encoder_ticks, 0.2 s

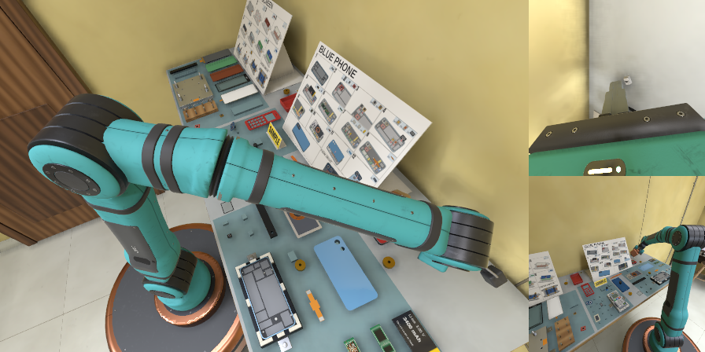R joints 8 10 104 29 53 -164, 793 -19 28, 31 35 -89, -56 -69 -46, 0. Camera 496 -282 646, -13 62 -77, 99 2 -15
2142,2165,3235,2378,2650,180,0

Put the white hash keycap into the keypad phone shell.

2105,2186,3176,2186,2774,229,15
